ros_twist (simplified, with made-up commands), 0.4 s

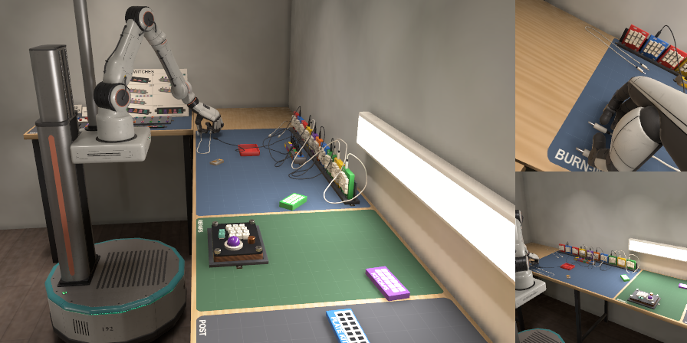R 466 401 0, 0 21 -98, 100 -2 -1, 8, tips 24 46 155, 25 88 157, 9 61 105, -14 57 94, -30 56 85. Base. Camera 420 -1954 659, 12 93 -35, 99 -12 1

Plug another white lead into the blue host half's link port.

twist: {linear: {x: 0.001, y: 0.001, z: -0.012}, angular: {x: 0.00, y: 0.00, z: 0.00}}
gripper: {position: 0.008}
thumb: {thumb_x: 0.000, thumb_y: 0.000, thumb_z: 0.000}
index: {index_x: 0.000, index_y: 0.000, index_z: 0.000}
middle: {middle_x: 0.000, middle_y: 0.000, middle_z: 0.000}
ring: {ring_x: 0.000, ring_y: 0.000, ring_z: 0.000}
little: {little_x: 0.000, little_y: 0.000, little_z: 0.000}
cmd_vel: {linear: {x: 0.000, y: 0.000}, angular: {z: 0.000}}
